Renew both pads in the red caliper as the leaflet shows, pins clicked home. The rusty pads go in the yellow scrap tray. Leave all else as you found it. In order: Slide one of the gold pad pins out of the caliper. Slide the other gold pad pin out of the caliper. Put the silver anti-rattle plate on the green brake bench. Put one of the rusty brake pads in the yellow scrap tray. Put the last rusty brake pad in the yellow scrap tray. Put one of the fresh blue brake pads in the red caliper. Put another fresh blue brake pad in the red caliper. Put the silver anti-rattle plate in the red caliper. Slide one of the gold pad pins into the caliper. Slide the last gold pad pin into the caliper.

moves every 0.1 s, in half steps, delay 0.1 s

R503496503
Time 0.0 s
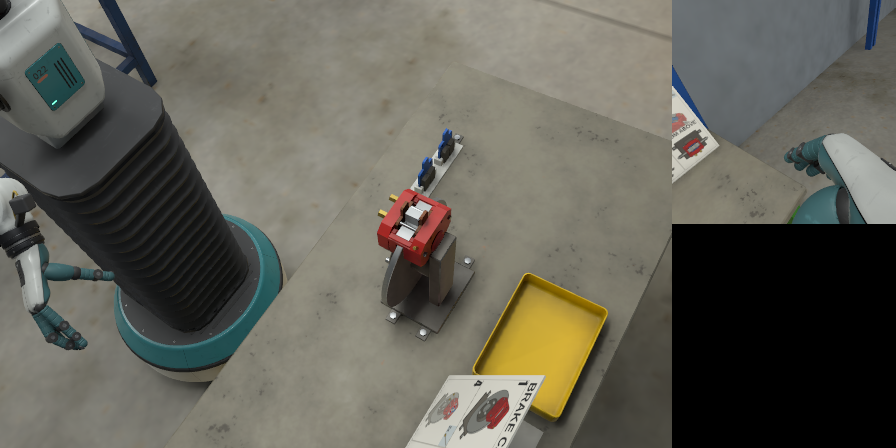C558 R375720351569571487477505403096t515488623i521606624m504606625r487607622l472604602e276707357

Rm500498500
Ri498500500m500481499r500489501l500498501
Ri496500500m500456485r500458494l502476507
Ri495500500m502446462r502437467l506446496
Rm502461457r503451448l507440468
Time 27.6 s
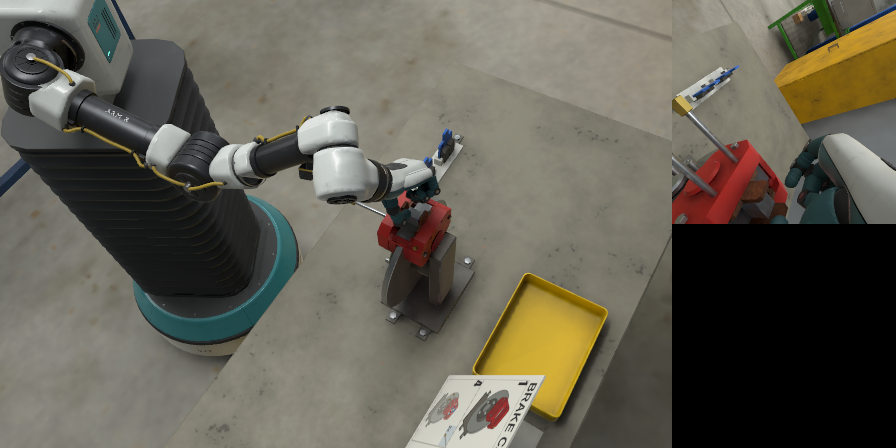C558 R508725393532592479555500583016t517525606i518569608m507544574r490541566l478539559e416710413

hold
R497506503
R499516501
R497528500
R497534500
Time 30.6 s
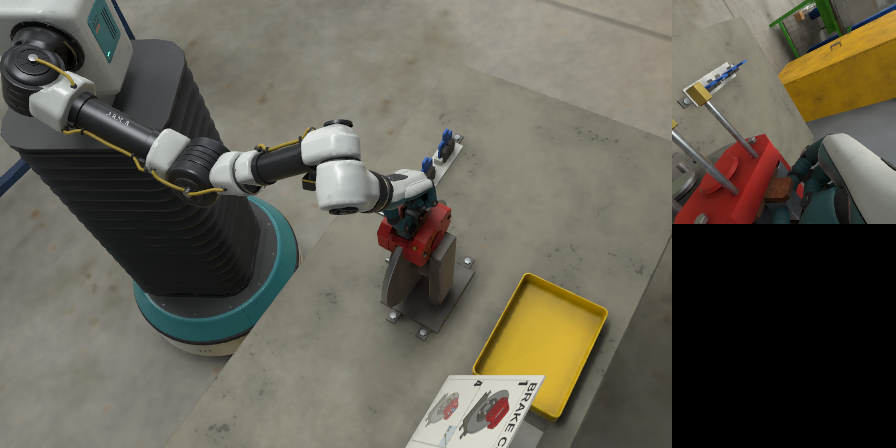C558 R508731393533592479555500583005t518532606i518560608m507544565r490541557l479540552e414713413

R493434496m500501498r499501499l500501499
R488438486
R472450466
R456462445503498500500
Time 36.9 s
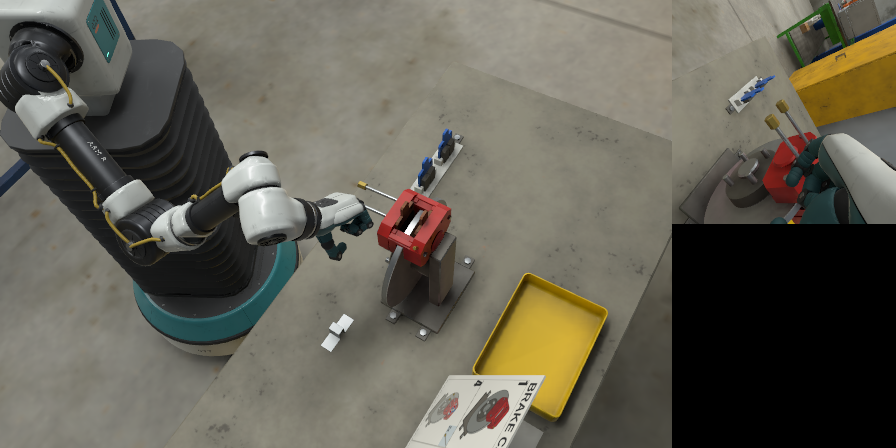C558 R482731385533592481552499585018t517524606i517570608m507544574r490541566l479539560e392726394

R591454543498506496500
R585474541497504497500
R566492532496502499500
R540506521496502499500
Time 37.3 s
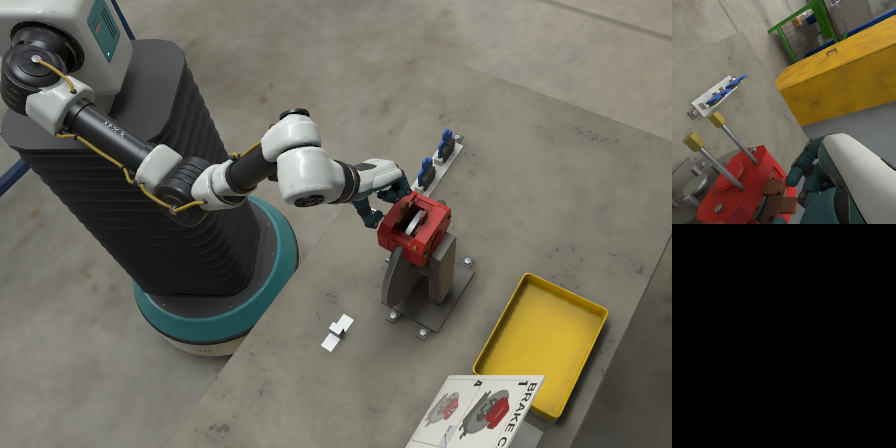C558 R499722393534592480555499584018t517524606i517570608m507544574r490541566l479539560e410717408

R520510511
hold
hold
hold
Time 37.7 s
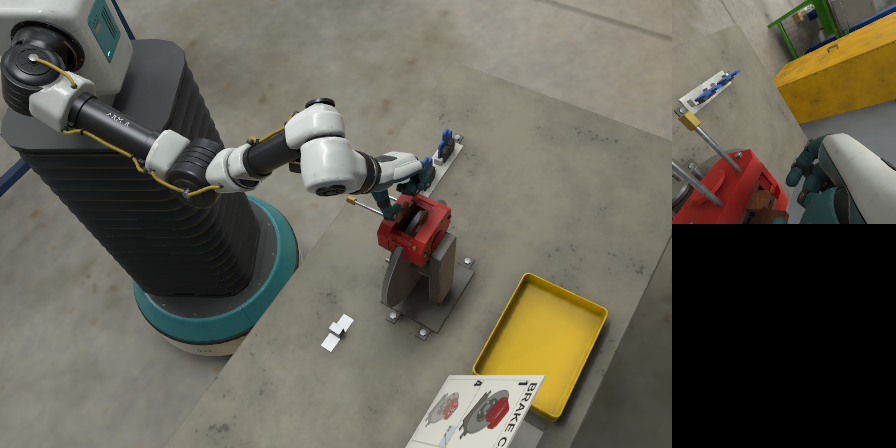C558 R505723395534592478555500583018t517524606i517570608m507544574r490541566l479539560e414714413

hold
R497504503
R497512503
R497522503
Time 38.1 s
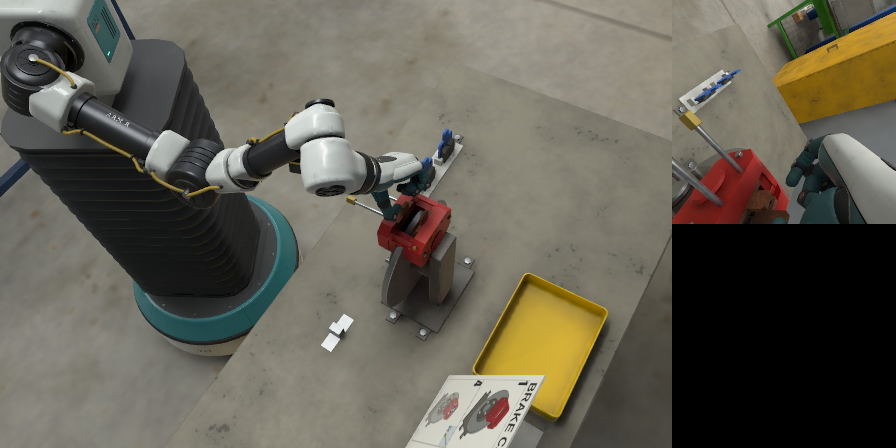C558 R505724395534591478555500583018t517524606i517570608m507544574r490541566l479539560e414714413

R496528502
R496526502
R499520501
R499510501
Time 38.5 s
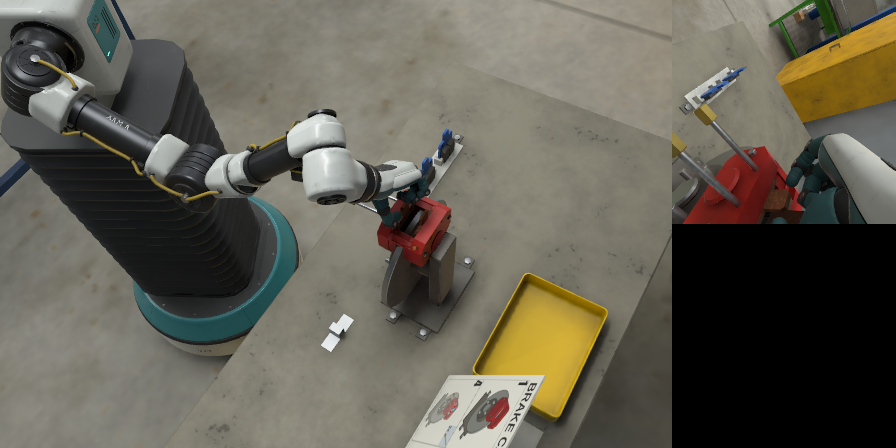C558 R504729395534591478555500583018t517524606i517570608m507544574r490541566l479539560e412718413

hold
R497496503
Rt500505500i500495500
hold
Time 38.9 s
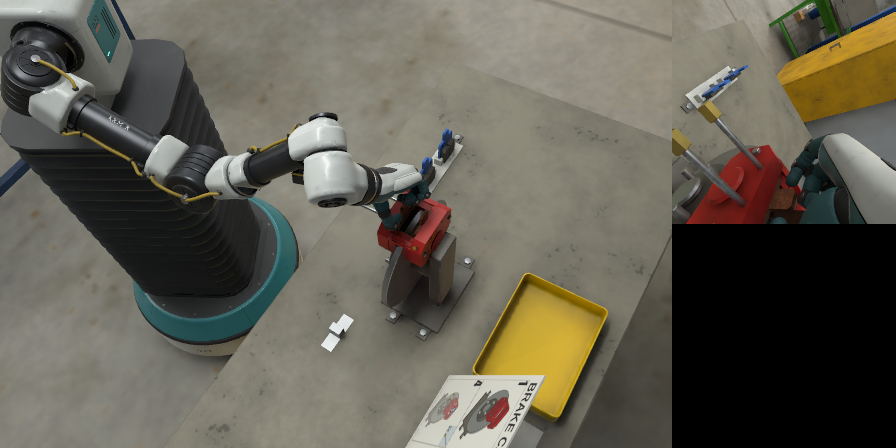C558 R505731395534591478555500583018t517524606i517570608m507544574r490541566l479539560e412718413

Ri500495500
Ri501495500
R497496503i501495500
Rt501502500i501495500
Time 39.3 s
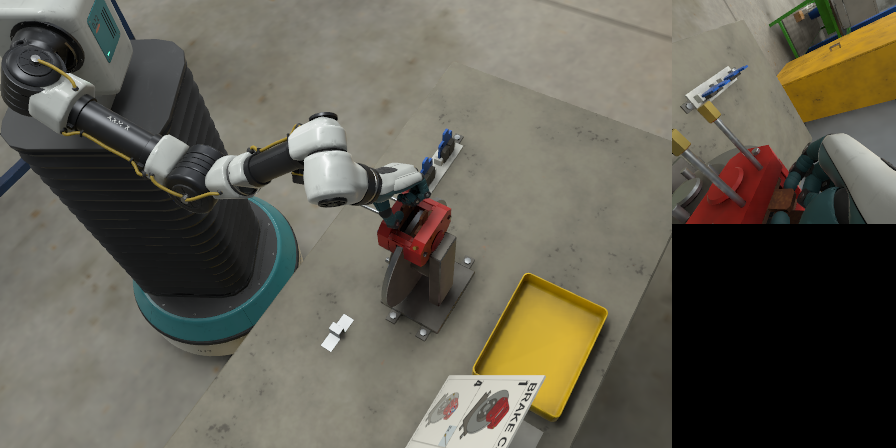C558 R505731395534591478555500583010t517529606i518563608m507544574r490541566l479539560e412718413

Rt501503500i500501500
Rt500499500i500499499
Rt500506497i501492496m500500498r500500499l500500499
Rt501513494i503485492m500500497r500500497l500500497
Rt502517492i504482490m500500497
Ri503483490m500500497r500500497l501500497
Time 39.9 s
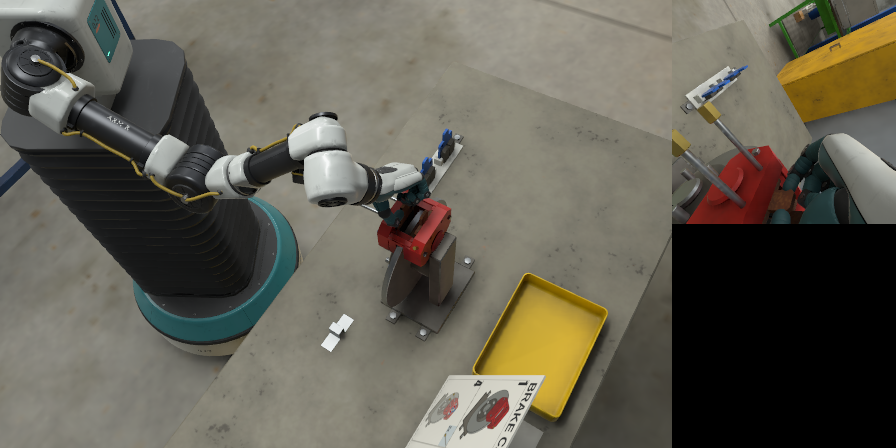C558 R505731395534591478555500583006t518531606i519561608m507544572r490541565l479539558e412718413

Rt502518491i503482489m500500497r500500497
Rm500500497l501501498
Rm500500497r500500497l500500498
hold
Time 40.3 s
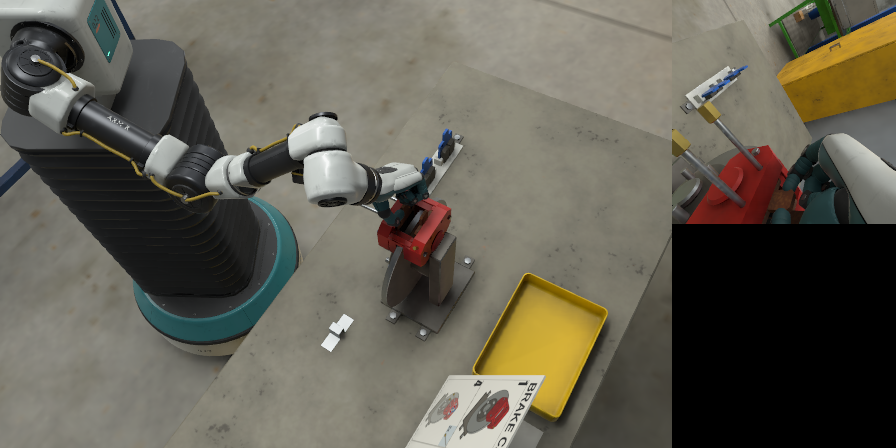C558 R505730395534591478555500583006t517532606i518561608m507544568r490540561l479540555e412718413

R497490503m500500497r500501497l500500498
R497480503
R497460503m500500497r500501498l500501498
R497438503
R497422503
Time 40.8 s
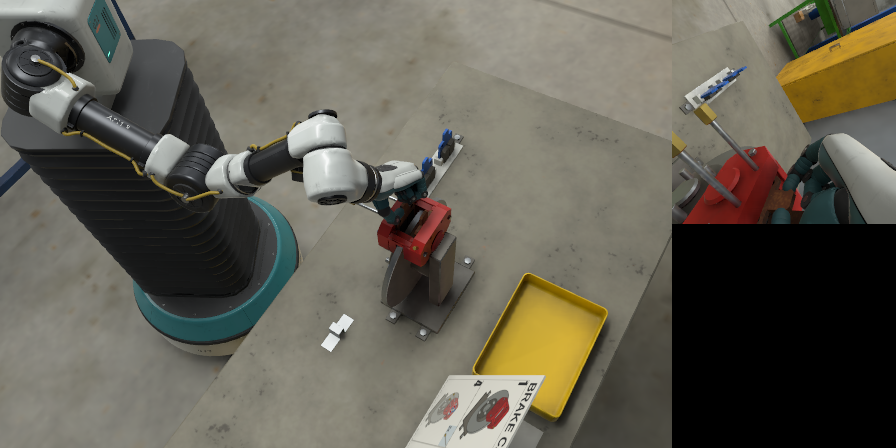C558 R505728395534591478555500583006t517532606i518561608m507544564r490541558l479540552e413717413

R497416503m500501499r500501499l500501499
R499412501500502500500
R501412501499508499500
R507410498499518499500
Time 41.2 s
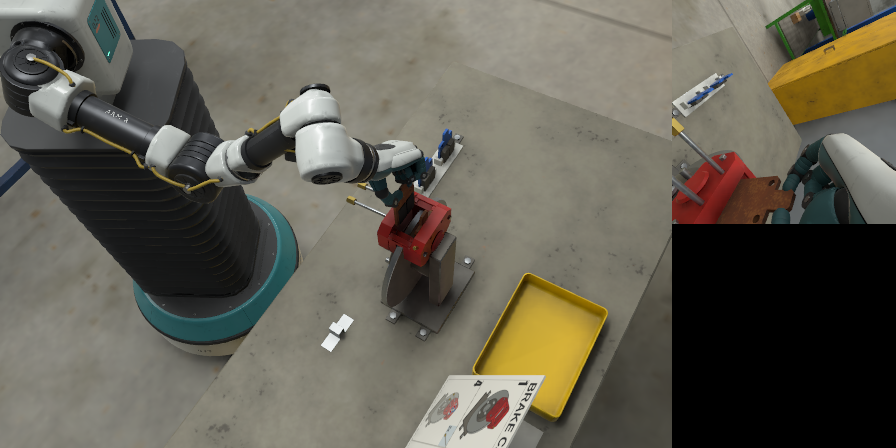C558 R504713395534591477556500583006t518532606i518561608m507545563r490542556l478541551e416709413

R510412495497528497500
R515410490496538496500
R518410487494540495500
R518412487493540496500
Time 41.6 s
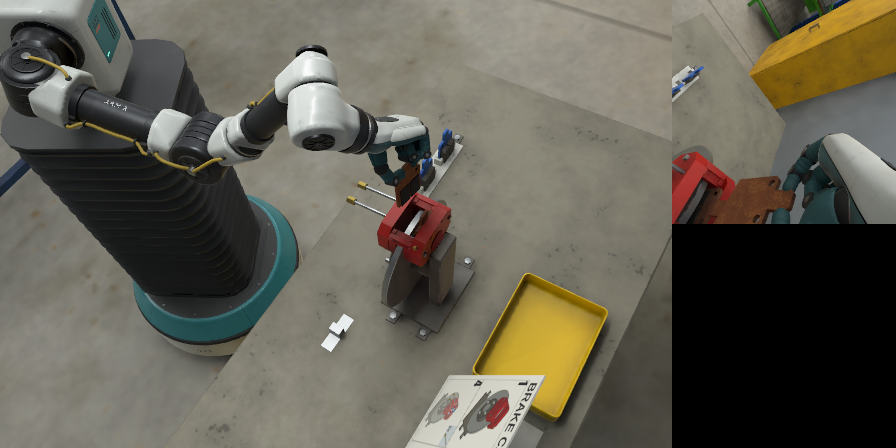C558 R507698393531591471568500573006t518532606i518561608m507545563r490542556l478541551e421699416

R514424488493536496500
R508440491494528495500
R504458496496518496500
R501474499497510497500
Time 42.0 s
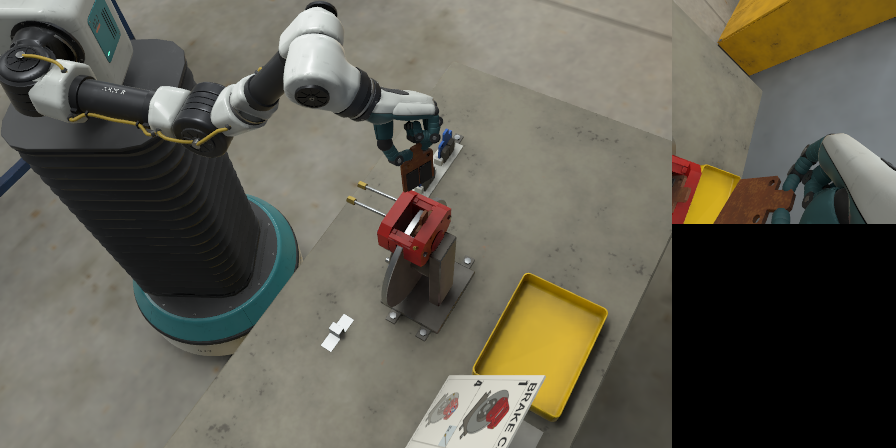C558 R510684390525589461584500555006t518532606i518561608m507545563r490542556l478541551e424688421

hold
R499494501499502499500
hold
hold
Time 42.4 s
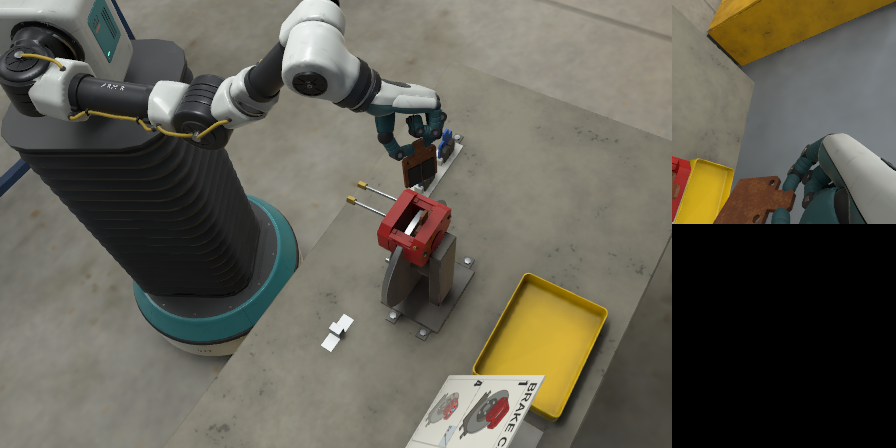C558 R510681389524588459586500551006t518532606i518561608m507545563r490542556l478541551e425686422

hold
hold
R496496504
hold
hold
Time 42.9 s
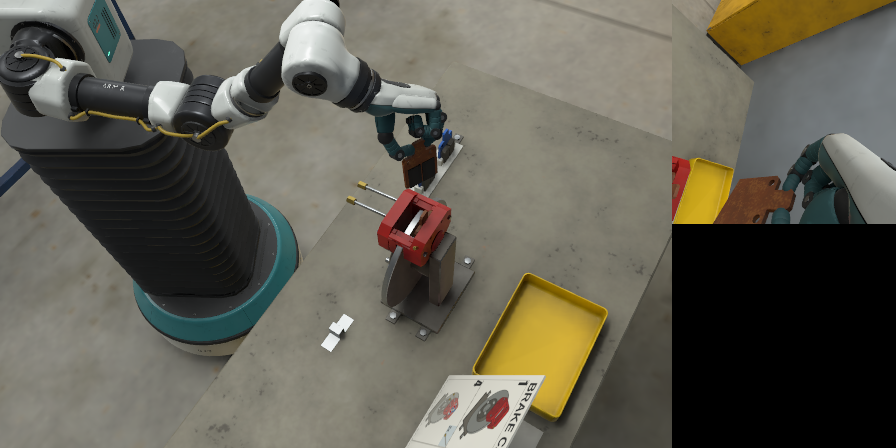C558 R510681389524588459586500551006t518532606i518561608m507545563r490542556l478541551e425686423

hold
B501501499
B505504496
B510509493
R502496507 B515513488
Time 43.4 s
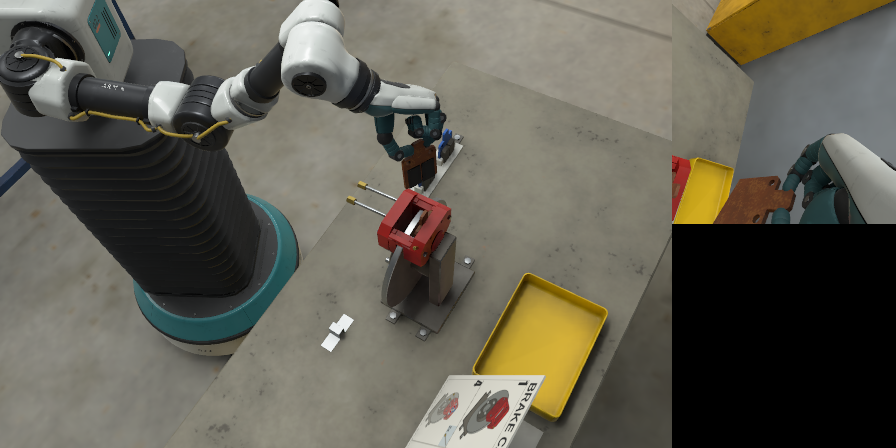C558 R510681389524588459586500550006t518532606i518561608m507545563r490542556l478541551e425686423

B520518484
B526522480
B530526477
B535529473
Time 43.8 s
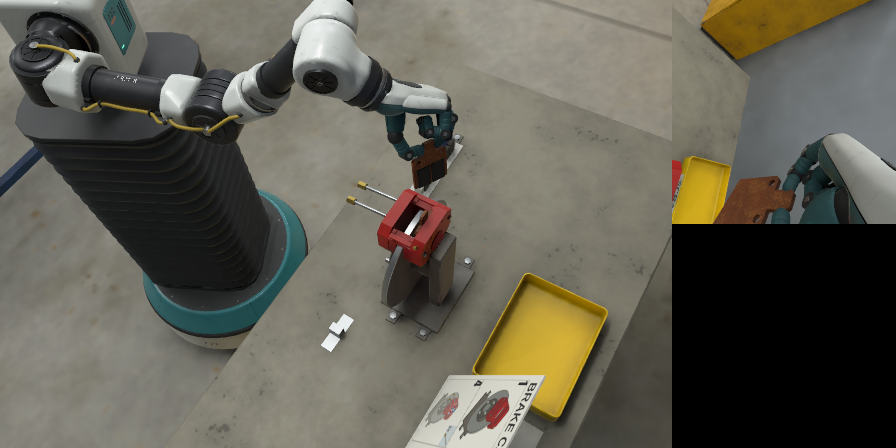C558 R515681388523588458588500547006t518532606i518561608m507545563r490542556l478541551e431686426

B538533470
B542536468
B545538466
B548539463
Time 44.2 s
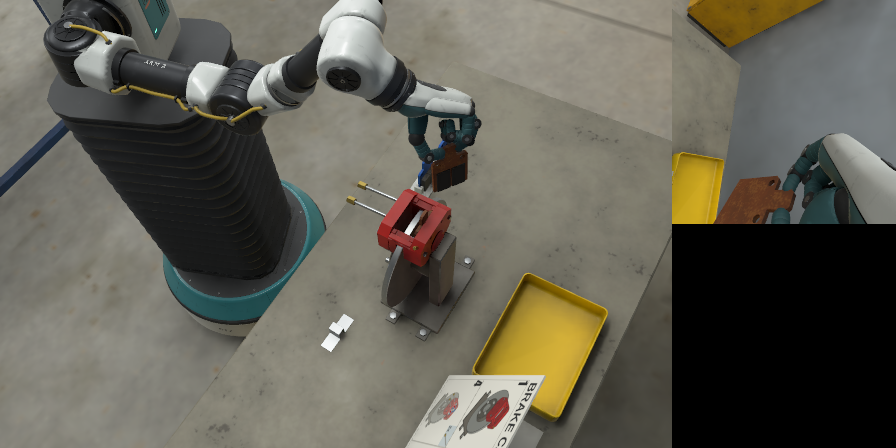C558 R522681386519588456592500539006t518532606i518561608m507545563r490542556l478541551e442686430

B548540462
B549541462
B550542462
B550542462
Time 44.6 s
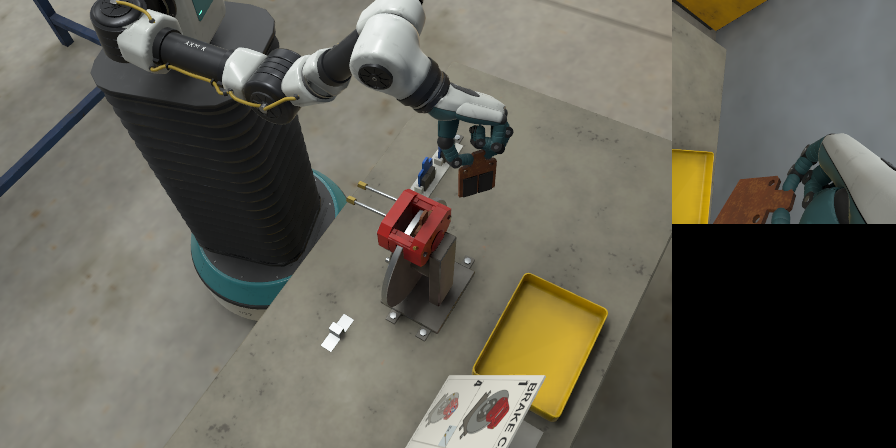C558 R531681382514588454596500529006t518532606i518561608m507545563r490542556l478541551e456686434

B550541462
B548540463
B546539464
B543536466
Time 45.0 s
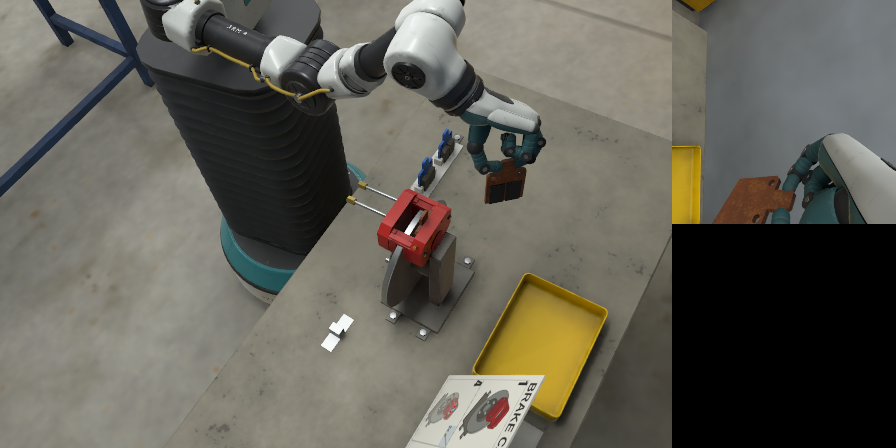C558 R541681377509588453598500518006t518532606i518561608m507545563r490542556l478541551e472686437

B540534469
B536530472
B533528475
B529524478
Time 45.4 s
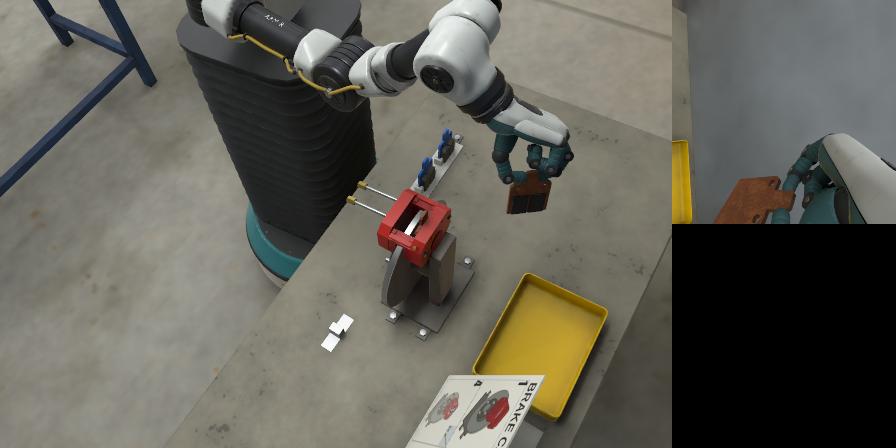C558 R548681372504588452600500509006t518532606i518561608m507545563r490542556l478541551e484687438

B523520482
B518516486
B512511490
B507506494
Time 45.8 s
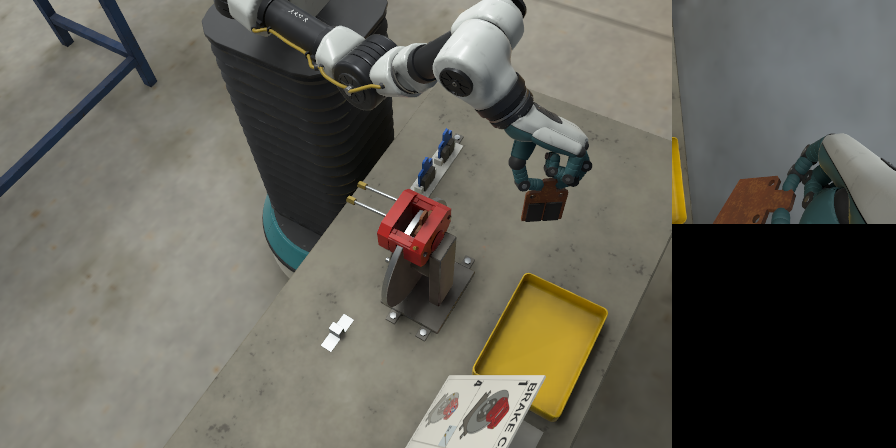C558 R552681368502588452600500504006t518532606i518561608m507545563r490542556l478541551e492687438

hold
hold
hold
hold
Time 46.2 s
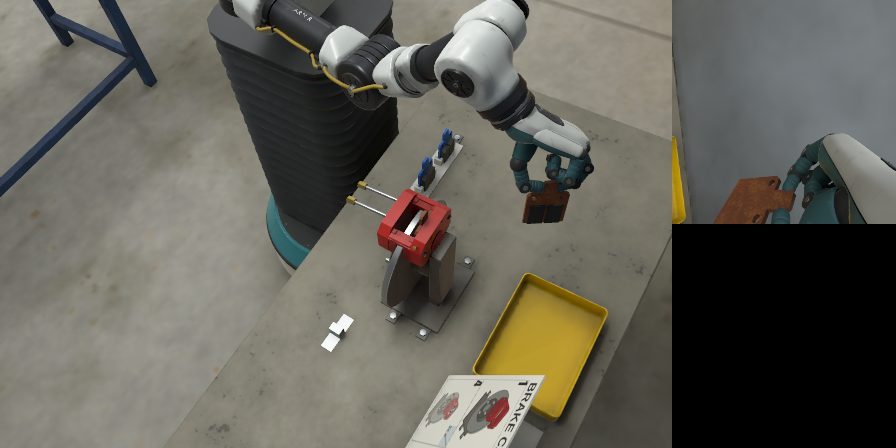C558 R552681367501588452600500503006t518532606i518561608m507545563r490542556l478541551e493687438

hold
R502498504
R500510503e500512497
R497528503e503532494
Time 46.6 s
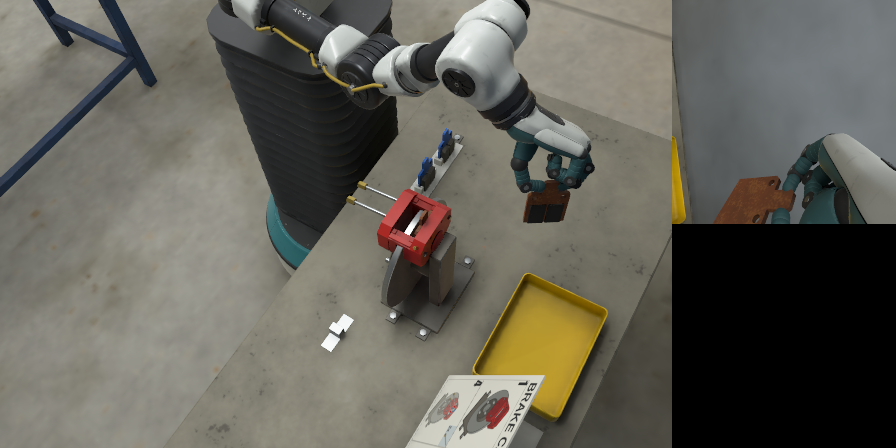C558 R552681368501588452600500503006t518532606i518561608m507545563r490542556l478541551e494686438

R499548501e504552493
R500556503t501516491i504481487r499501499e504562493
R500546503500500500500e504552493
R499534504e504544493
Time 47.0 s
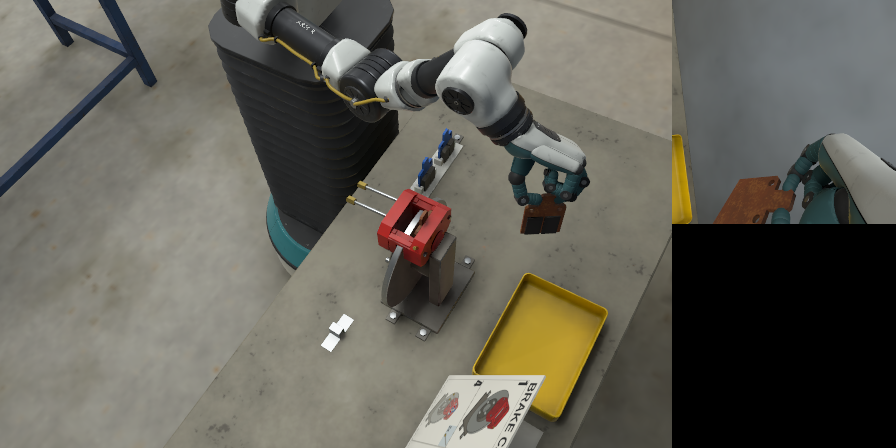C558 R552690367501588452600500503006t518532606i518561608m507545563r490542556l478541551e494696437

R497530506e505540491
R497532506e507542493
R499534504e505542491
R499528501500500500500e505538491
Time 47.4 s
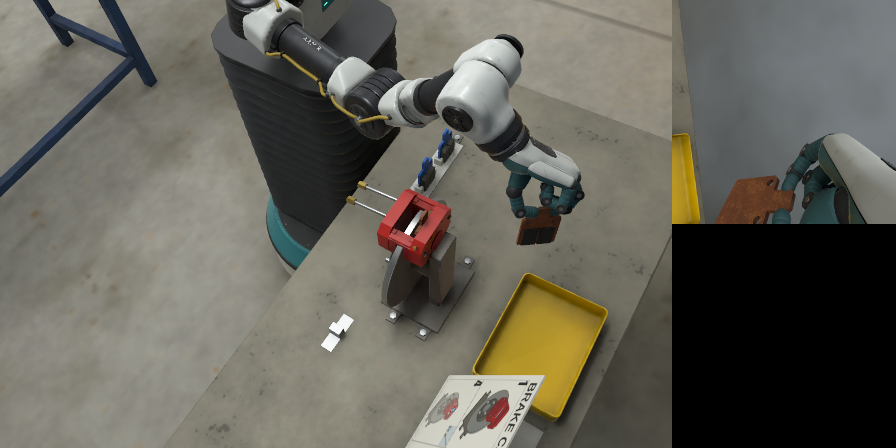C558 R552698368501588452600500503006t517532606i519561608m507545563r490543556l478541551e495705436

R497530503e507542490
R496528504e510546490
R497522506e510542490
R497504506
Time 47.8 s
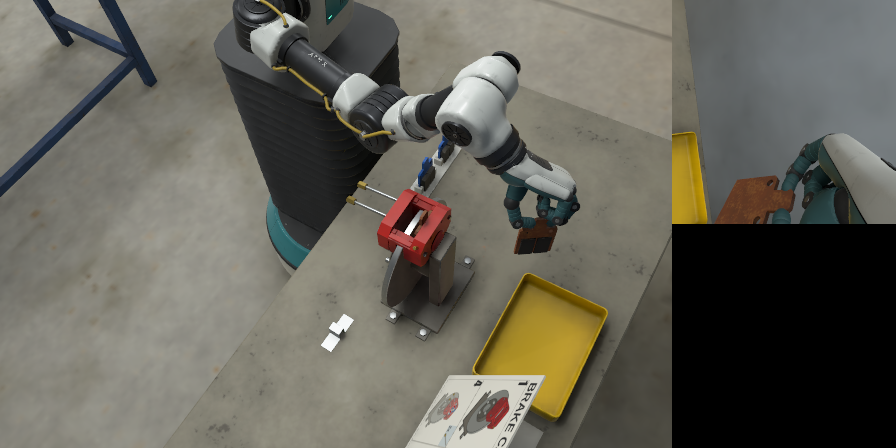C558 R552705367501588452600500503006t517532606i519561608m507545563r490543556l478541551e496714435

hold
hold
hold
hold
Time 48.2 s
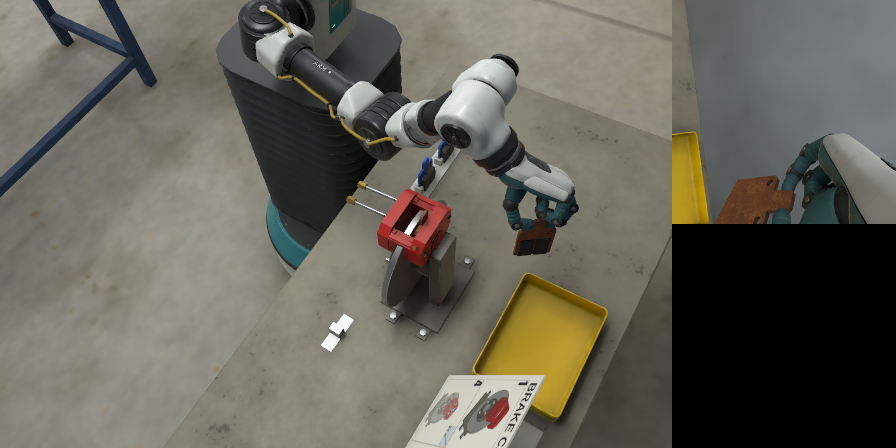C558 R552705368501588452600500503006t517532606i519561608m507545563r490543556l478541551e497717434

hold
R501506501499504499500
R501514501497508500500
R504532501494514500500
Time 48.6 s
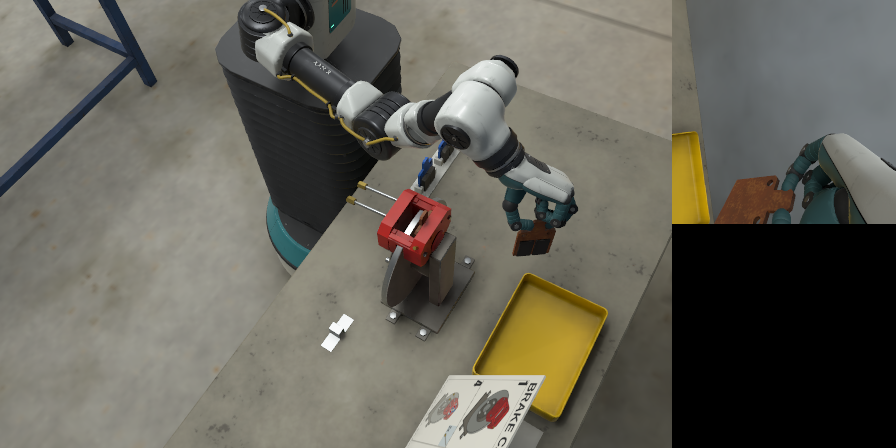C558 R552706368501588452600500502006t517532606i519561608m507545563r490543556l478541551e497717434

R507548498493522499500t503517491
R511570497490530499500
R510582495490534499500
R511592497487538499500
